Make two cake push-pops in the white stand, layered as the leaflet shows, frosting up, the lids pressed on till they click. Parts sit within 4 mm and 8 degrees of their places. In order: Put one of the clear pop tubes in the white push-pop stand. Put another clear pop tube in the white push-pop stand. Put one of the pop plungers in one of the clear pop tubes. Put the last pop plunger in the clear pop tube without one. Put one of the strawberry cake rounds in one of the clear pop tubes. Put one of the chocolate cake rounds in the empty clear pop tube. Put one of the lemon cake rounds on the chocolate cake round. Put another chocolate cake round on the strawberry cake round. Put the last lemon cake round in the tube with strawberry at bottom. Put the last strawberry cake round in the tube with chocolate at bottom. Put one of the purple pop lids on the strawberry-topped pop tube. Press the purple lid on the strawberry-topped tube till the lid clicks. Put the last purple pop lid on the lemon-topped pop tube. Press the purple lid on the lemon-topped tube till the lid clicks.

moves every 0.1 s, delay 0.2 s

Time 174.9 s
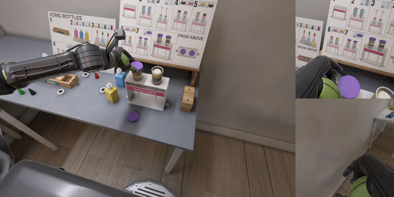C553 R639586324495579561600500508026t515518624i515575626m506543574r490540566l479539559e631563218 L487596369563575518527500404045t515494625i514413626m506456565r490458558l478459552e391565307 E515552

Lt500499500m500499504r500500504l500500503
Li501501500r500500502l500500502
Lr500500502l500500502
Lm500500501l501501502
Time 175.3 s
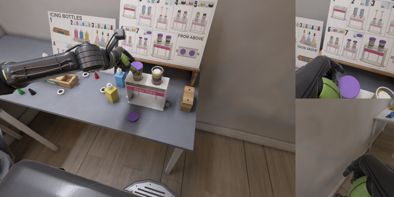C553 R639586324495579561600500508026t515518624i515575626m506543574r490540566l479539559e631563218 L487596369563575518527500404047t515496624i515411626m506456574r490459564l478460558e391565307 E515552

L499498499t500495500i500504500r500501502
L499491499t500489500i500510500
L499485499t500489500i500510500
L499487499t500490500i500510500
L500491499t500491500i500512500
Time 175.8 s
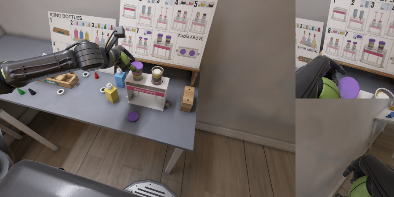C553 R639586324495579561600500508026t515518624i515575626m506543574r490540566l479539559e631563218 L487593369563575518527500404034t515487625i515420626m506456574r490460566l479461559e391564308 E515552

Lt500491500i500513500
L500499499t500491500i500509500
Lt500491500i500507500
L499501499t501491498i501512497m500500499r500500499l500500499
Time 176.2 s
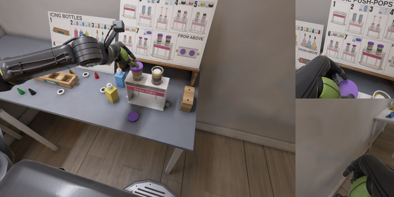C553 R639586324495579561600500508026t515518624i515575626m506543574r490540566l479539559e631563218 L487591369563575518527500404017t515477625i515433626m506456574r490460566l479461559e392563308 E515552

Lt500497500i500503500m500501500r500499500l500499500
L499500499t501489497i502511496m500500499r500500499l500500499
L499500499t499501501i499496501m500500501r500500501l500500501
Lt500501501
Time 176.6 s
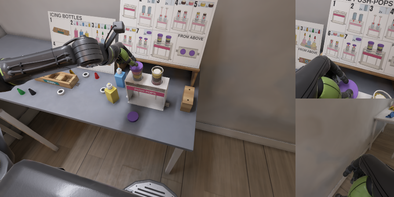C553 R639586324495579561600500508026t515518624i515575626m506543574r490540566l479539559e631563218 L487592369563575518527500404005t515469624i516441625m506457574r490460566l478461559e392563308 E515552

L500500499
L500501499
hold
L499500499i500499500
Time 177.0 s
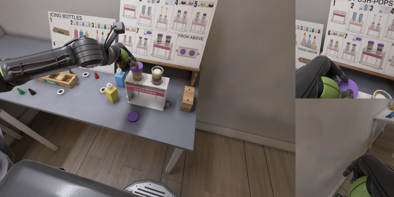C553 R639586324495579561600500508026t515518624i515575626m506543574r490540566l479539559e631563218 L487592369563575518527500404008t515470625i515438625m506456575r490460566l478461560e392563308 E515552

L499500499
L499501499
L499503499
L499506499e500500500
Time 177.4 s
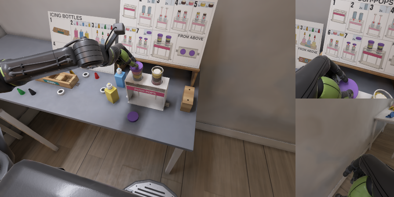C553 R639586324495579561600500508026t515518624i515575626m506543574r490540566l479539559e631563218 L487593369563575518527500404008t515470625i515437625m506456575r490460566l478461560e392564308 E515552

L499506499e499498500
L499508499e502501501
L500510500t497501499
L500511500i499499500
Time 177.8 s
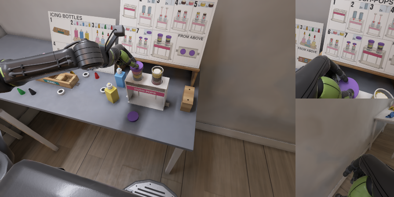C553 R639586324495579561600500508026t515518624i515575626m506543574r490540566l479539559e631563218 L487594369564575519527501404008t517469625i516437625m506456575r490460566l478461560e391563308 E515552

L500513500
L500514499t495500500
L500514499t497496499i500503499m500500499r500500499l501500499
Lt498488497i501511497m500500497r500500497l501500498
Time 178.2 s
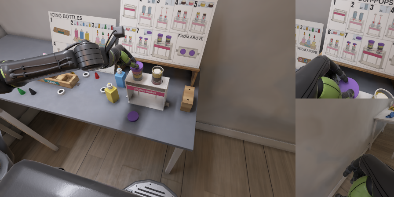C553 R639586324495579561600500508026t515518624i515575626m506543574r490540566l479539559e631563219 L487594370564574519527502404008t518470624i516438625m506456575r490460566l478461560e391564308 E515552

Lt499480494i502519494l501500497
Lt500477492i504523491m500500497r500500497
Lt499486495i502514494m500500497r500500497l501500497
L500508498t498492497i501507497m500500497
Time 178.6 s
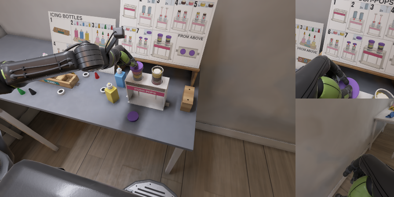C553 R639586324495579561600500508026t515518624i515575626m506543574r490540566l479539559e631563218 L487595370564574519527502404000t519458621i518448622m506456572r490460563l479461557e391564308 E515552

L500499499t496503501i498500500m500500499r500500499l500500499
L498492500t496523504i497479504m500500503r500500502l500500502
L498490500t496536504i497466504m500500505r500499504l500500503
Lt498533502i497468502l500500503
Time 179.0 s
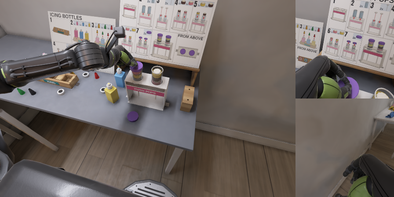C553 R639586324495579561600500508026t515518624i515575626m506543574r490540566l479539559e631563218 L487594369563575518527500404000t517462622i518444623m506456570r490460562l479461556e391563308 E515552

L499497498r500500502
Lr500500501l500500501
Li500498500l500500501
hold
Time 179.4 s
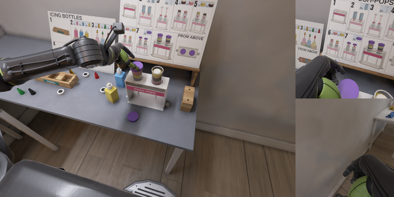C553 R639586324495579561600500508026t515518624i515575626m506543574r490540566l479539559e631563218 L487592369563575518527500404045t515494624i515412625m506456574r490460565l479461559e391563308 E515552

hold
L500498499
hold
hold
hold
